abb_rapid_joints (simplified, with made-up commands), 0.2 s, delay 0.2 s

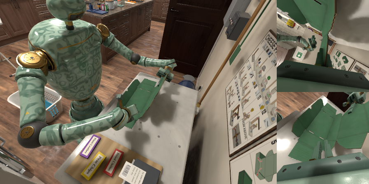R joints 73 45 -68 94 131 -71 98, 516 -95 88, -3 78 -63, 69 47 55, 11. L joints 55 22 -14 60 141 -117 -24, 588 163 109, -4 -96 -26, 97 3 -26, 2. Torso joints 283. Base. Camera 696 -494 656, -26 67 -70, 90 42 7
T_ROB_R: MoveAbsJ [72.6,44.8,-68.2,94.4,131.5,-71.1,97.8], v10, fine, tool0;
T_ROB_R: g_MoveTo 11.5;
T_ROB_L: MoveAbsJ [55.3,22.0,-14.0,59.6,140.9,-117.0,-23.8], v10, fine, tool0;
T_ROB_L: g_MoveTo 2.4;
Set_torso [282.8];
Set_base [0.0,0.0,0.0];

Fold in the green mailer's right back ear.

T_ROB_R: MoveAbsJ [64.1,43.0,-65.5,82.9,138.9,-54.9,108.6], v300, fine, tool0;
T_ROB_R: g_MoveTo 0.0;
T_ROB_L: MoveAbsJ [55.2,22.0,-14.0,59.6,140.8,-117.0,-24.0], v10, fine, tool0;
T_ROB_L: g_MoveTo 0.3;
Set_base [-0.1,0.0,0.0];
